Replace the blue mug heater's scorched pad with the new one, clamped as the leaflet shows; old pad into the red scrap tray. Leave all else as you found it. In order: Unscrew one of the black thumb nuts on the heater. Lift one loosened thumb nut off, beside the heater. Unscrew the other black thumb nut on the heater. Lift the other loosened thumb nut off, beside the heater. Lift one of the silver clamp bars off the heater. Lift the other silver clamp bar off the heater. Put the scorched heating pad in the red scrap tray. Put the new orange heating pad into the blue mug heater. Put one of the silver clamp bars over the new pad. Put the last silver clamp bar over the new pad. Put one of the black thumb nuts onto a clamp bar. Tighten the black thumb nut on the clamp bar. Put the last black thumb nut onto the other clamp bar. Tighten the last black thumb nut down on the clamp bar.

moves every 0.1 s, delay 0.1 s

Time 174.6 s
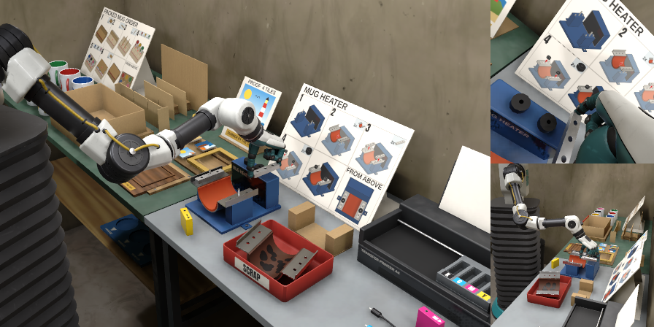C528 R513701621500600500579500562059t515496624i515596626m506545563r490543556l478541551e431659558

R463497468
R466498471
R471500477
R482504487
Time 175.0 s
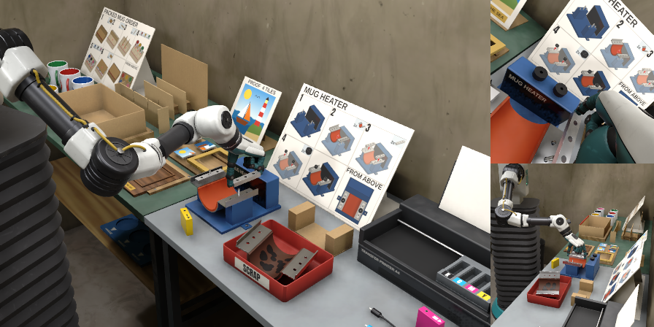C528 R500700609501600500578500562059t515496624i515595626m506545563r490543556l478541551e430649532

R491507494
R497505499
hold
hold
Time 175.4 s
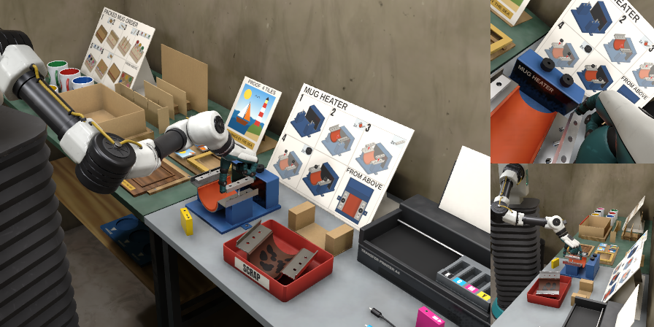C528 R496703606500600500578500562059t515496624i515595626m506545563r490543556l478541551e430643526

hold
R499500501
R499502502
R499504502500501501500
R499505501
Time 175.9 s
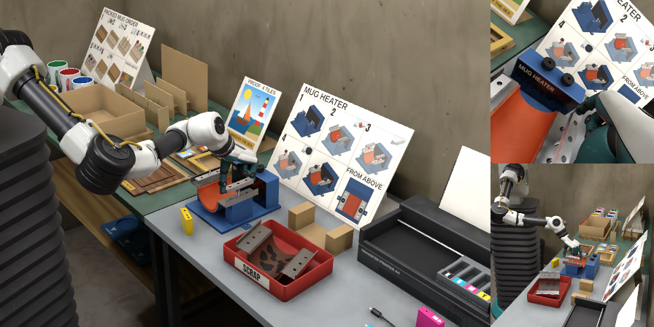C528 R496703606500600500578500562059t515496624i515595626m506545563r490543556l478541551e429645526

R499506501499500500500
R499505501
R499502501
R499500500
